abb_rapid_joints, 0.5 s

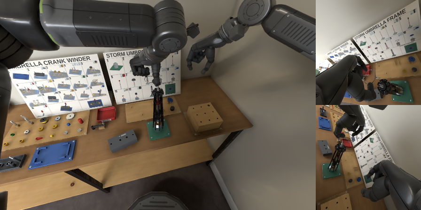R joints 107 42 -86 85 109 -68 -17, 549 -142 318, 0 0 -100, 51 86 0, 20, tips 15 22 124, 15 71 126, 7 44 74, -10 40 66, -21 39 59. L joints 121 14 -99 97 83 -102 116, 483 38 310, -1 0 -100, -79 -62 1, 22, tips 16 -21 106, 17 -72 108, 6 -44 67, -10 -41 59, -22 -41 54. Torso joints 256. Base. Head 1 44. Camera 111 1 593, 67 1 -74, 2 -100 0
T_ROB_R: MoveAbsJ [107.0,42.1,-86.1,84.5,108.7,-67.6,-16.8], vmax, fine, tool0;
T_ROB_R: g_MoveTo 20.4;
T_ROB_R: Set_thumb [15.0,22.2,124.3];
T_ROB_R: Set_index [15.3,71.5,125.6];
T_ROB_R: Set_middle [6.6,43.7,74.2];
T_ROB_R: Set_ring [-9.5,40.2,65.9];
T_ROB_R: Set_little [-20.9,39.1,59.3];
T_ROB_L: MoveAbsJ [121.0,13.6,-99.4,97.1,83.1,-101.9,116.2], vmax, fine, tool0;
T_ROB_L: g_MoveTo 22.4;
T_ROB_L: Set_thumb [16.4,-20.6,106.5];
T_ROB_L: Set_index [16.6,-72.4,107.5];
T_ROB_L: Set_middle [6.3,-43.6,66.9];
T_ROB_L: Set_ring [-9.8,-41.5,59.4];
T_ROB_L: Set_little [-21.6,-40.9,53.7];
Set_torso [256.2];
Set_base [0.0,0.0,0.0];
Set_head [1.1,43.9];

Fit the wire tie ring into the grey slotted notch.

T_ROB_R: MoveAbsJ [107.1,42.1,-86.1,84.5,108.7,-67.6,-16.7], vmax, fine, tool0;
T_ROB_R: Set_thumb [15.1,22.1,124.3];
T_ROB_R: Set_index [15.2,71.6,125.6];
T_ROB_R: Set_ring [-9.6,40.3,66.0];
T_ROB_R: Set_little [-21.5,38.9,58.9];
T_ROB_L: MoveAbsJ [123.4,5.3,-105.2,93.5,90.2,-101.0,128.3], vmax, fine, tool0;
T_ROB_L: g_MoveTo 7.5;
T_ROB_L: Set_thumb [16.3,-22.7,105.6];
T_ROB_L: Set_index [16.7,-69.5,106.8];
T_ROB_L: Set_middle [6.3,-43.6,66.8];
T_ROB_L: Set_ring [-9.9,-40.9,59.9];
T_ROB_L: Set_little [-21.1,-40.5,54.0];
Set_base [0.1,0.1,0.0];
Set_head [1.0,43.8];
